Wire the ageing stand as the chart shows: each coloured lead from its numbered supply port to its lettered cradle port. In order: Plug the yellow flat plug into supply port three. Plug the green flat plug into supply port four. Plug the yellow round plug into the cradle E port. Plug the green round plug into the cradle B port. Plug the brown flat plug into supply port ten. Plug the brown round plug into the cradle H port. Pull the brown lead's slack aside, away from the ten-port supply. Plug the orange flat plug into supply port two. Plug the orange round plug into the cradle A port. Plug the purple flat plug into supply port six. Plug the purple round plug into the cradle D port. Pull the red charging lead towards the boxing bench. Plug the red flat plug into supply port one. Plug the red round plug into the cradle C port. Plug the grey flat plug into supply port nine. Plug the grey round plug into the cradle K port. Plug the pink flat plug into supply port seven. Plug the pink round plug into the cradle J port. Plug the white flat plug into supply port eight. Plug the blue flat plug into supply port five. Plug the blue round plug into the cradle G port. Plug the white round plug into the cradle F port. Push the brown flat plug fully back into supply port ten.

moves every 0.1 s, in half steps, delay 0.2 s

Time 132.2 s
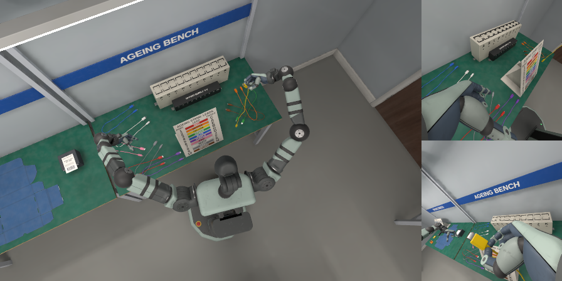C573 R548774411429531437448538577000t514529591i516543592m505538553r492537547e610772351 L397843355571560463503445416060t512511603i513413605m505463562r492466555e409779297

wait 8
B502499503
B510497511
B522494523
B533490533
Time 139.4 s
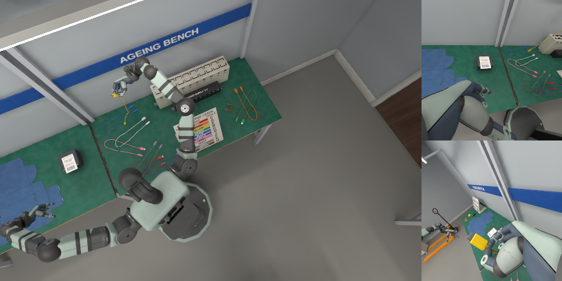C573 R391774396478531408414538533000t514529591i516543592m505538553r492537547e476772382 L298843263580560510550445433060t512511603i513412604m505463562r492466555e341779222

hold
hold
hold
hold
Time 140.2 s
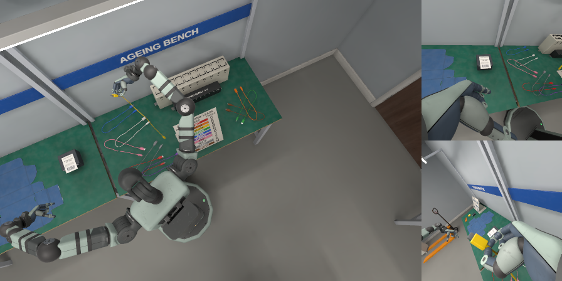C573 R391774396478531408414538533000t514529591i516543592m505538553r492537547e476772382 L298843263580560510550445433060t512511603i513412604m505463562r492466555e341779222

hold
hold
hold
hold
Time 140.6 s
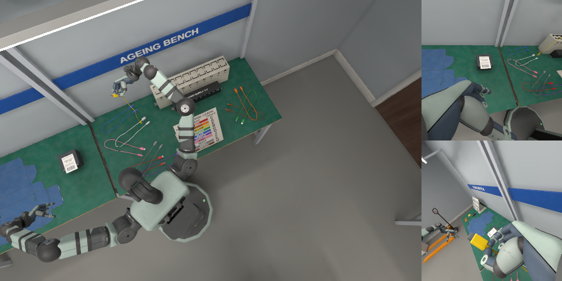C573 R391774396478531408414538533000t514529591i516543592m505538553r492537547e476772382 L298843263580560510550445433060t512511603i513412604m505463562r492466555e341779222

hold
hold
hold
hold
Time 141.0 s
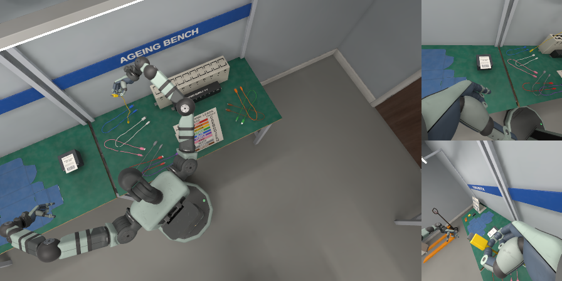C573 R391774396478531408414538533000t514529591i516543592m505538553r492537547e476772382 L298843263580560510550445433060t512511603i513412604m505463562r492466555e341779222

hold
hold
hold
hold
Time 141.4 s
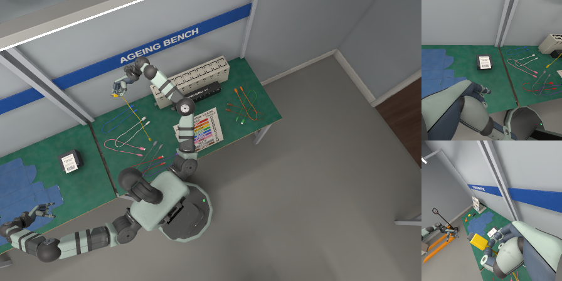C573 R391774396478531408414538533000t514529591i516543592m505538553r492537547e476772382 L298843263580560510550445433060t512511603i513412604m505463562r492466555e341779222

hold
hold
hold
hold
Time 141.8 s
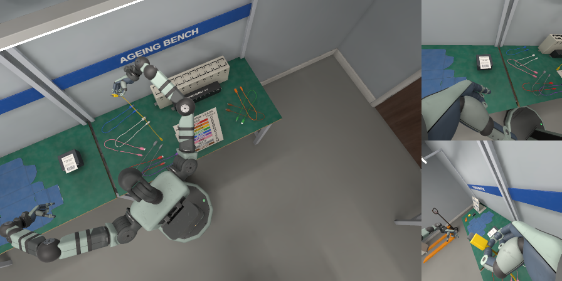C573 R391774396478531408414538533000t514529591i516543592m505538553r492537547e476772382 L298843263580560510550445433060t512511603i513412604m505463562r492466555e341779222

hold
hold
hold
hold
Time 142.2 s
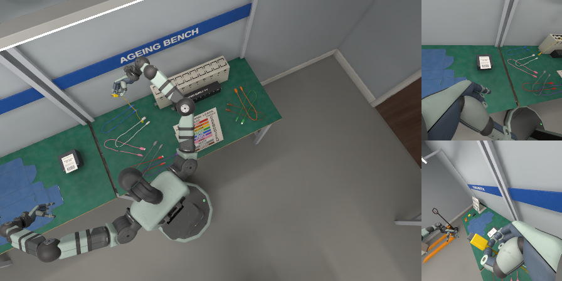C573 R391774396478531408414538533000t514529591i516543592m505538553r492537547e476772382 L298843263580560510550445433060t512511603i513412604m505463562r492466555e341779222

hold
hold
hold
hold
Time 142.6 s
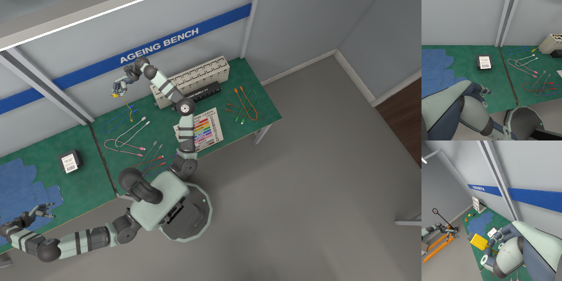C573 R391774396478531408414538533000t514529591i516543592m505538553r492537547e476772382 L298843263580560510550445433060t512511603i513412604m505463562r492466555e341779222

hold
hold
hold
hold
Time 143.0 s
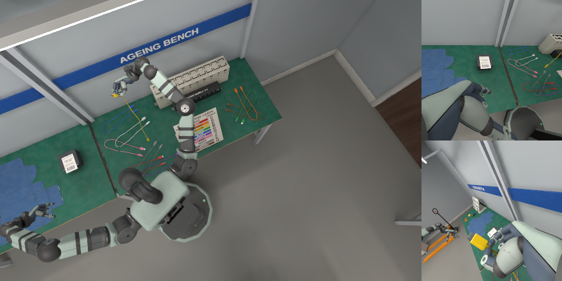C573 R391774396478531408414538533000t514529591i516543592m505538553r492537547e476772382 L298843263580560510550445433060t512511603i513412604m505463562r492466555e341779222

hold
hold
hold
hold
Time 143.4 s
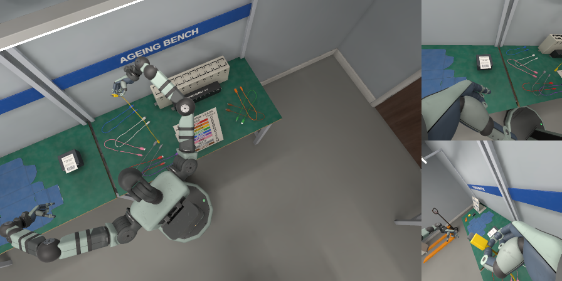C573 R391774396478531408414538533000t514529591i516543592m505538553r492537547e476772382 L298843263580560510550445433060t512511603i513412604m505463562r492466555e341779222

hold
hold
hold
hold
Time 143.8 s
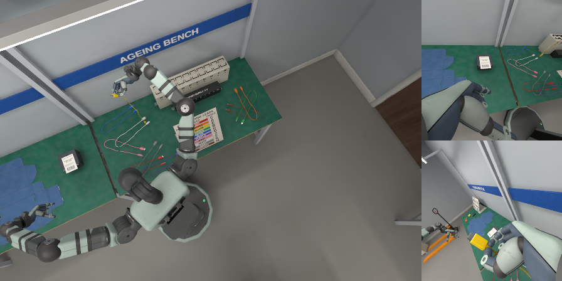C573 R391774396478531408414538533000t514529591i516543592m505538553r492537547e476772382 L298843263580560510550445433060t512511603i513412604m505463562r492466555e341779222

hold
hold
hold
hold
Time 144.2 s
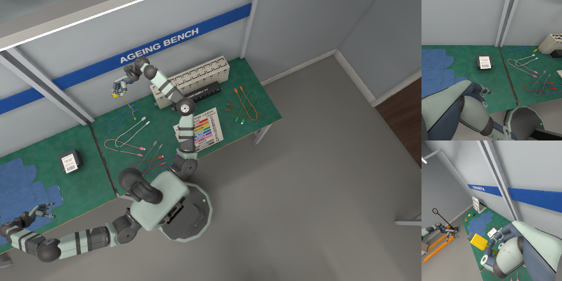C573 R391774396478531408414538533000t514529591i516543592m505538553r492537547e476772382 L298843263580560510550445433060t512511603i513412604m505463562r492466555e341779222

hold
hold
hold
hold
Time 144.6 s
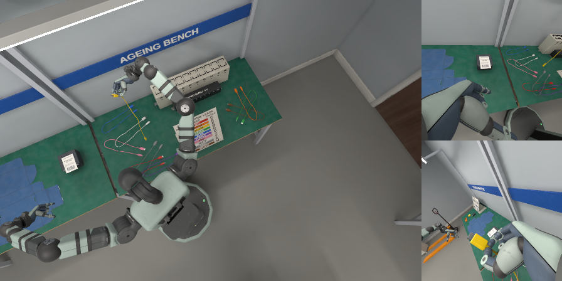C573 R391774396478531408414538533000t514529591i516543592m505538553r492537547e476772382 L298843263580560510550445433060t512511603i513412604m505463562r492466555e341779222

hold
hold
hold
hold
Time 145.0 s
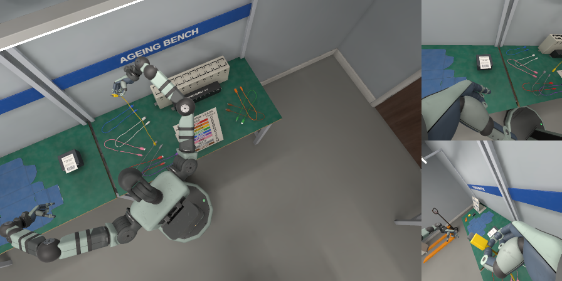C573 R391774396478531408414538533000t514529591i516543592m505538553r492537547e476772382 L298843263580560510550445433060t512511603i513412604m505463562r492466555e341779222

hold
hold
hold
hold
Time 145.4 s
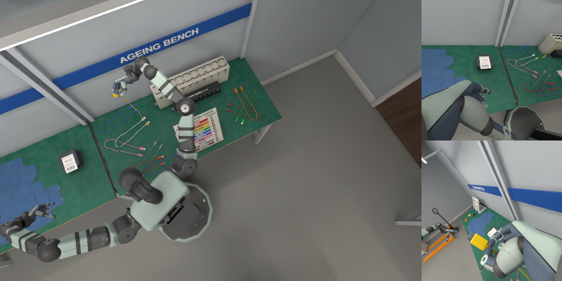C573 R391774396478531408414538533000t514529591i516543592m505538553r492537547e476772382 L298843263580560510550445433060t512511603i513412604m505463562r492466555e341779222

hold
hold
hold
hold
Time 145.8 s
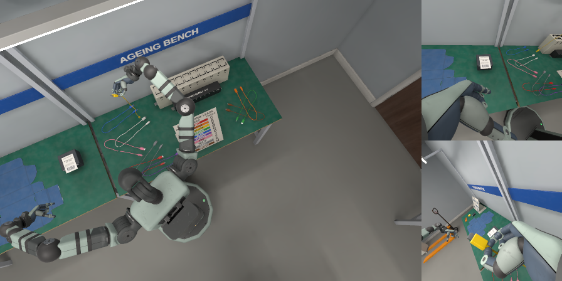C573 R391774396478531408414538533000t514529591i516543592m505538553r492537547e476772382 L298843263580560510550445433060t512511603i513412604m505463562r492466555e341779222

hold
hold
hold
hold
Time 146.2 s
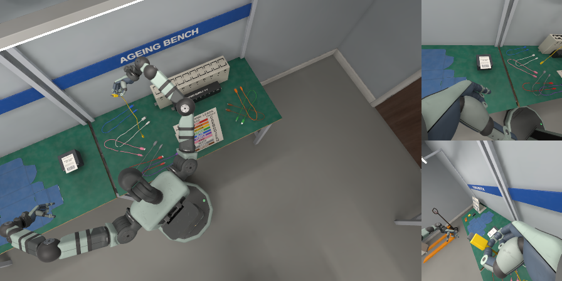C573 R391774396478531408414538533000t514529591i516543592m505538553r492537547e476772382 L298843263580560510550445433060t512511603i513412604m505463562r492466555e341779222

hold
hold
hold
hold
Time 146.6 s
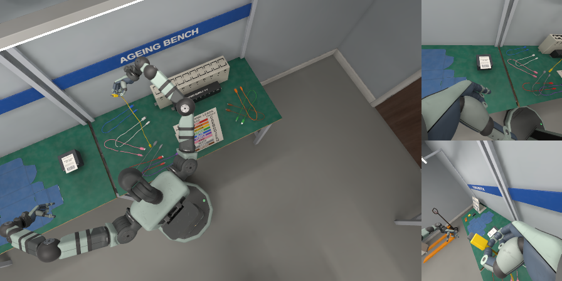C573 R391774396478531408414538533000t514529591i516543592m505538553r492537547e476772382 L298843263580560510550445433060t512511603i513412604m505463562r492466555e341779222

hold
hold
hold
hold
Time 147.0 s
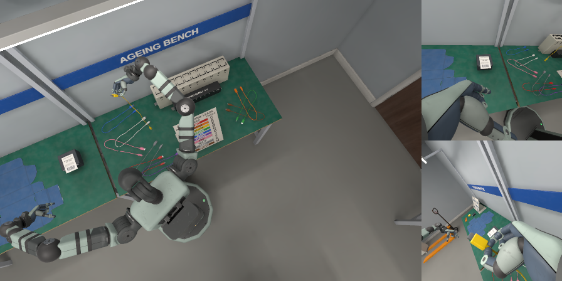C573 R391774396478531408414538533000t514529591i516543592m505538553r492537547e476772382 L298843263580560510550445433060t512511603i513412604m505463562r492466555e341779222

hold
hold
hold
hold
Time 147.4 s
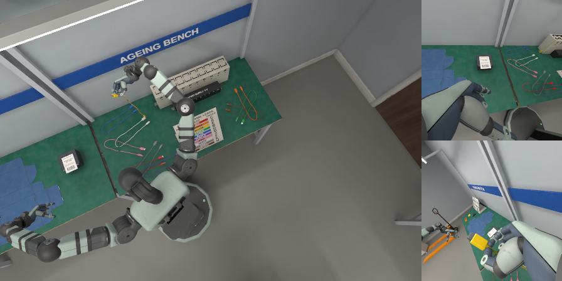C573 R391774396478531408414538533000t514529591i516543592m505538553r492537547e476772382 L298843263580560510550445433060t512511603i513412604m505463562r492466555e341779222

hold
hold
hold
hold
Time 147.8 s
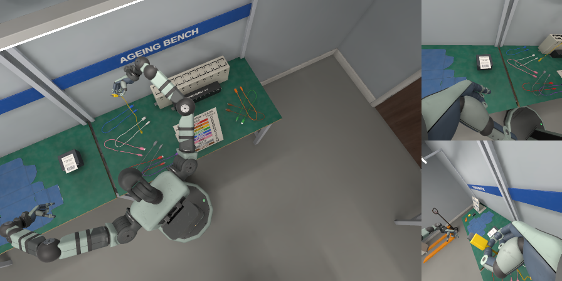C573 R391774396478531408414538533000t514529591i516543592m505538553r492537547e476772382 L298843263580560510550445433060t512511603i513412604m505463562r492466555e341779222

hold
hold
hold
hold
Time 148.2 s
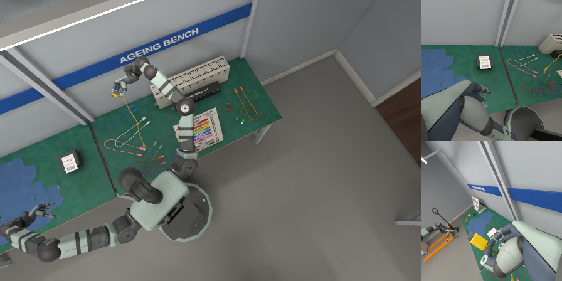C573 R391774396478531408414538533000t514529591i516543592m505538553r492537547e476772382 L298843263580560510550445433060t512511603i513412604m505463562r492466555e341779222

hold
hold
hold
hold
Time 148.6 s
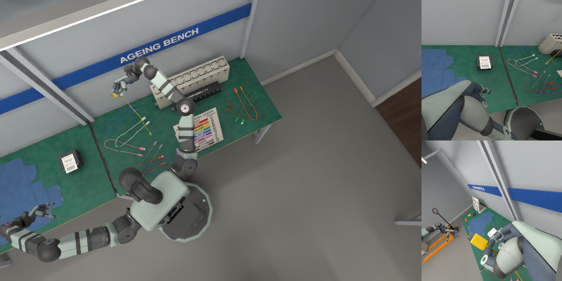C573 R391774396478531408414538533000t514529591i516543592m505538553r492537547e476772382 L298843263580560510550445433060t512511603i513412604m505463562r492466555e341779222

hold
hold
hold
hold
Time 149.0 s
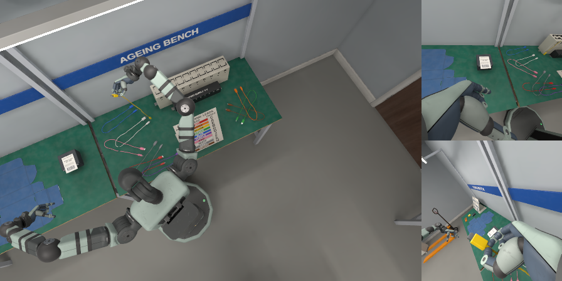C573 R391774396478531408414538533000t514529591i516543592m505538553r492537547e476772382 L298843263580560510550445433060t512511603i513412604m505463562r492466555e341779222

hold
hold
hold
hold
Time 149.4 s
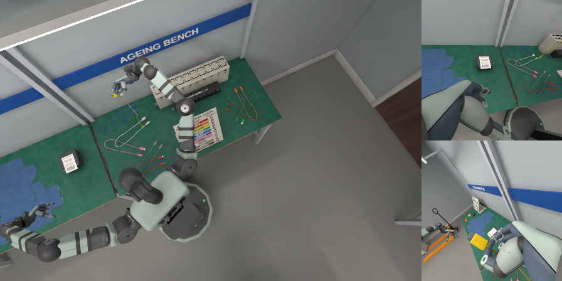C573 R391774396478531408414538533000t514529591i516543592m505538553r492537547e476772382 L298843263580560510550445433060t512511603i513412604m505463562r492466555e341779222

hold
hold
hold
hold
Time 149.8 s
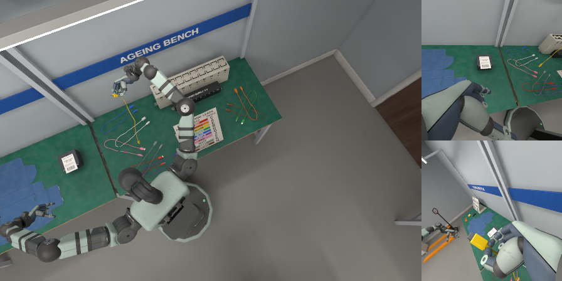C573 R391774396478531408414538533000t514529591i516543592m505538553r492537547e476772382 L298843263580560510550445433060t512511603i513412604m505463562r492466555e341779222

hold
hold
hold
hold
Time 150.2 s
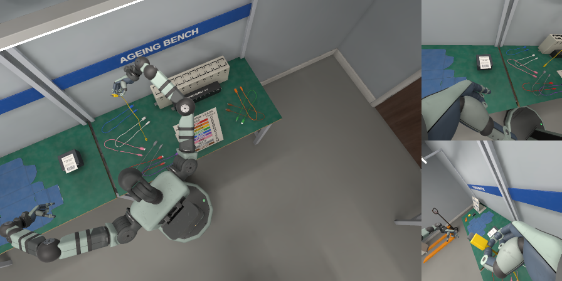C573 R391774396478531408414538533000t514529591i516543592m505538553r492537547e476772382 L298843263580560510550445433060t512511603i513412604m505463562r492466555e341779222

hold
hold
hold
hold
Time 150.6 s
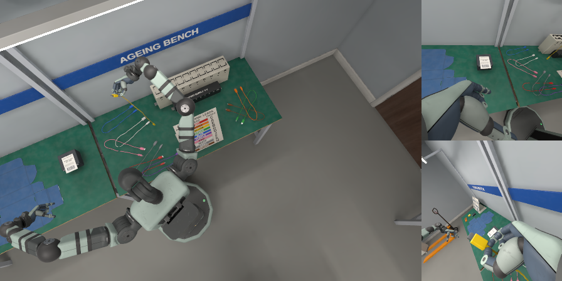C573 R391774396478531408414538533000t514529591i516543592m505538553r492537547e476772382 L298843263580560510550445433060t512511603i513412604m505463562r492466555e341779222

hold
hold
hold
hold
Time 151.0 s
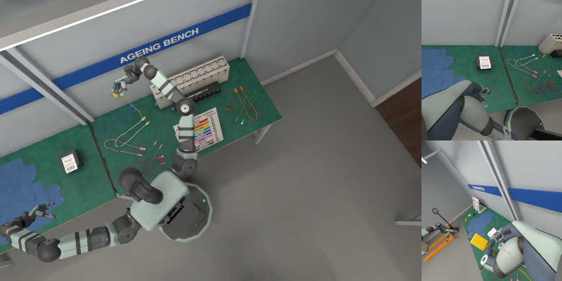C573 R391774396478531408414538533000t514529591i516543592m505538553r492537547e476772382 L298843263580560510550445433060t512511603i513412604m505463562r492466555e341779222

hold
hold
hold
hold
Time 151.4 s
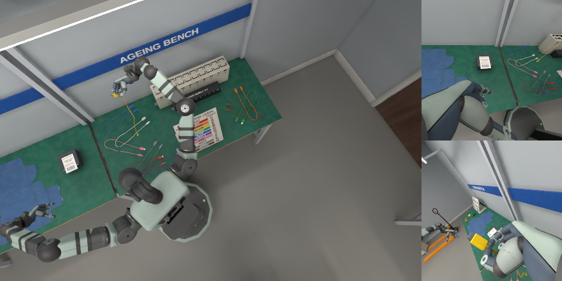C573 R391774396478531408414538533000t514529591i516543592m505538553r492537547e476772382 L298843263580560510550445433060t512511603i513412604m505463562r492466555e341779222

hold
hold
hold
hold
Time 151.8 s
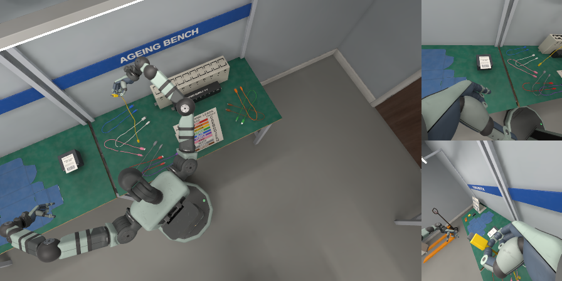C573 R391774396478531408414538533000t514529591i516543592m505538553r492537547e476772382 L298843263580560510550445433060t512511603i513412604m505463562r492466555e341779222

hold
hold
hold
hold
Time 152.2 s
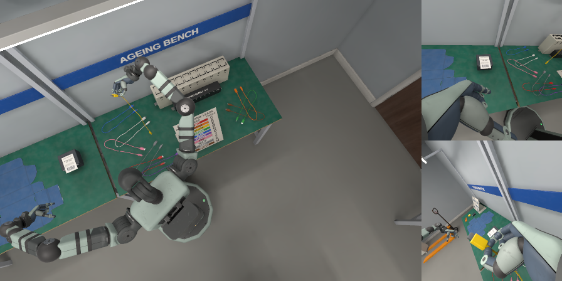C573 R391774396478531408414538533000t514529591i516543592m505538553r492537547e476772382 L298843263580560510550445433060t512511603i513412604m505463562r492466555e341779222

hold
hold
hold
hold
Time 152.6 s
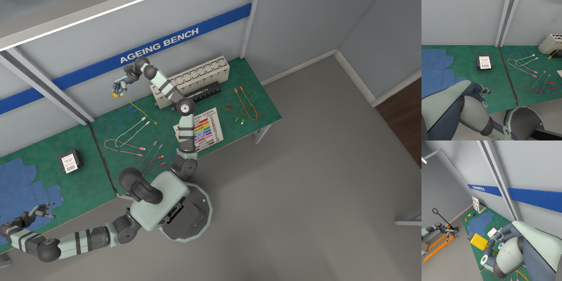C573 R391774396478531408414538533000t514529591i516543592m505538553r492537547e476772382 L298843263580560510550445433060t512511603i513412604m505463562r492466555e341779222

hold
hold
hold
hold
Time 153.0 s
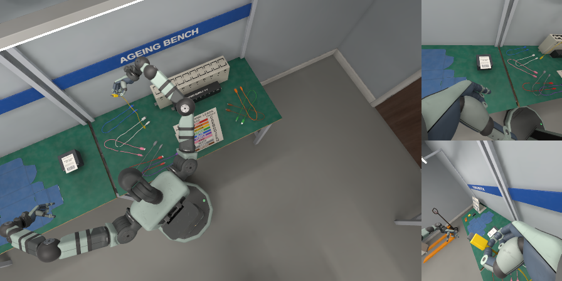C573 R391774396478531408414538533000t514529591i516543592m505538553r492537547e476772382 L298843263580560510550445433060t512511603i513412604m505463562r492466555e341779222

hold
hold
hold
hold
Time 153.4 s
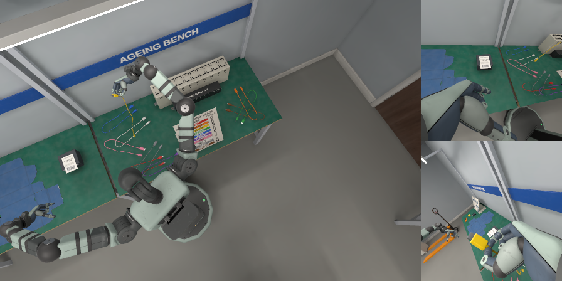C573 R391774396478531408414538533000t514529591i516543592m505538553r492537547e476772382 L298843263580560510550445433060t512511603i513412604m505463562r492466555e341779222

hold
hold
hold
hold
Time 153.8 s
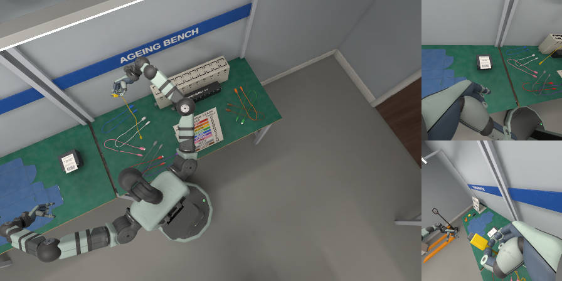C573 R391774396478531408414538533000t514529591i516543592m505538553r492537547e476772382 L298843263580560510550445433060t512511603i513412604m505463562r492466555e341779222

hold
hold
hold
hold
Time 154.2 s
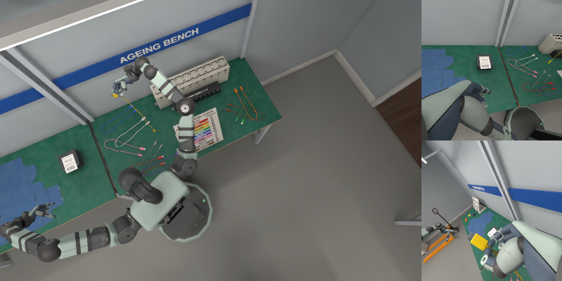C573 R391774396478531408414538533000t514529591i516543592m505538553r492537547e476772382 L298843263580560510550445433060t512511603i513412604m505463562r492466555e341779222

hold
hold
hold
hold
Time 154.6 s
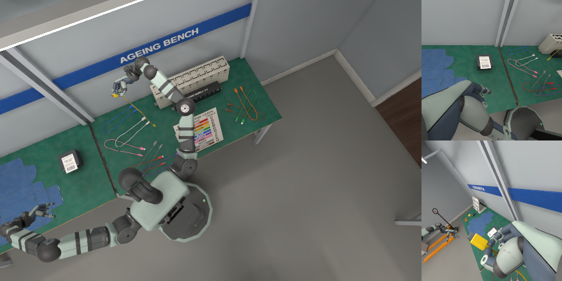C573 R391774396478531408414538533000t514529591i516543592m505538553r492537547e476772382 L298843263580560510550445433060t512511603i513412604m505463562r492466555e341779222

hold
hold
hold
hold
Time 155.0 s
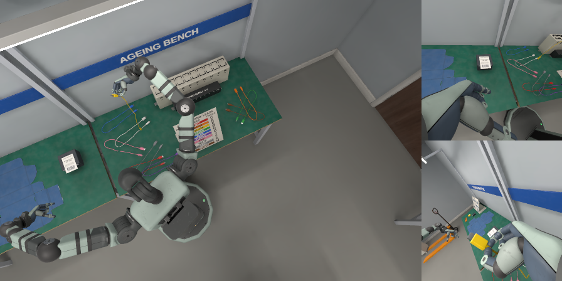C573 R391774396478531408414538533000t514529591i516543592m505538553r492537547e476772382 L298843263580560510550445433060t512511603i513412604m505463562r492466555e341779222

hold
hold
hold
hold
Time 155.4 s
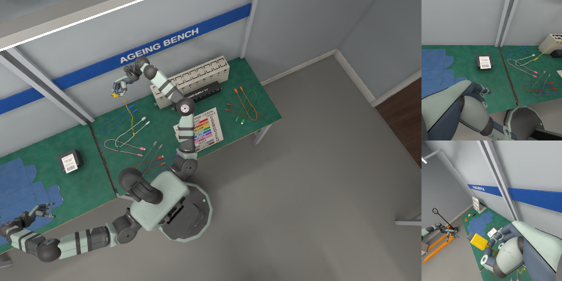C573 R391774396478531408414538533000t514529591i516543592m505538553r492537547e476772382 L298843263580560510550445433060t512511603i513412604m505463562r492466555e341779222

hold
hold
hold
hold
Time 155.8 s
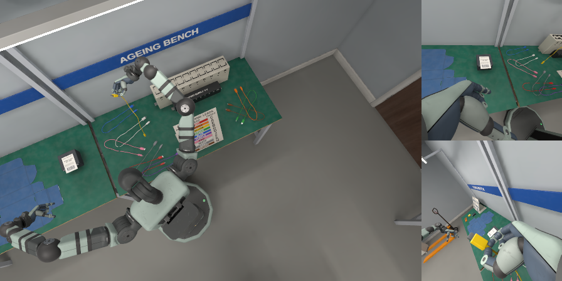C573 R391774396478531408414538533000t514529591i516543592m505538553r492537547e476772382 L298843263580560510550445433060t512511603i513412604m505463562r492466555e341779222

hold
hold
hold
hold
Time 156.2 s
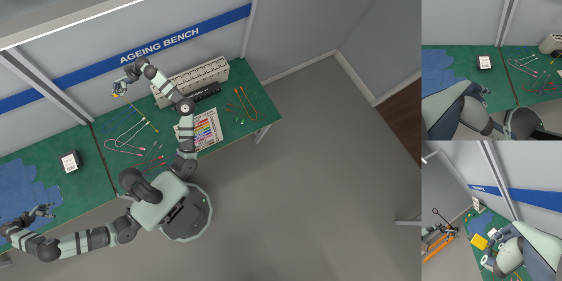C573 R391774396478531408414538533000t514529591i516543592m505538553r492537547e476772382 L298843263580560510550445433060t512511603i513412604m505463562r492466555e341779222

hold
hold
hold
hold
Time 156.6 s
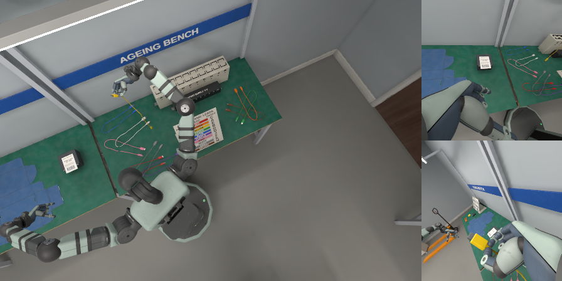C573 R391774396478531408414538533000t514529591i516543592m505538553r492537547e476772382 L298843263580560510550445433060t512511603i513412604m505463562r492466555e341779222

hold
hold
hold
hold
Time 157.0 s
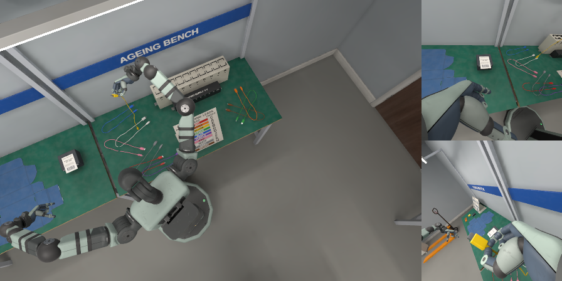C573 R391774396478531408414538533000t514529591i516543592m505538553r492537547e476772382 L298843263580560510550445433060t512511603i513412604m505463562r492466555e341779222

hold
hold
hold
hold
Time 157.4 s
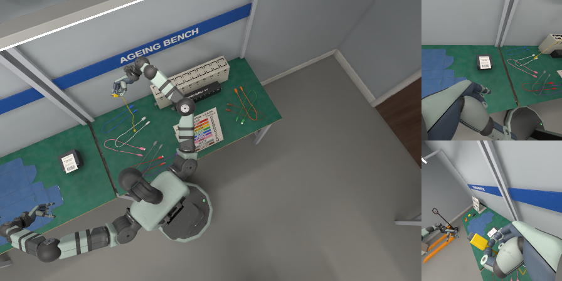C573 R391774396478531408414538533000t514529591i516543592m505538553r492537547e476772382 L298843263580560510550445433060t512511603i513412604m505463562r492466555e341779222

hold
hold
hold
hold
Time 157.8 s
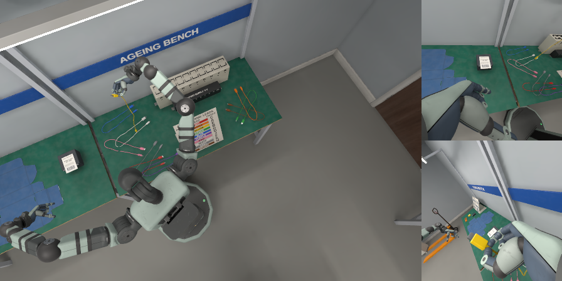C573 R391774396478531408414538533000t514529591i516543592m505538553r492537547e476772382 L298843263580560510550445433060t512511603i513412604m505463562r492466555e341779222

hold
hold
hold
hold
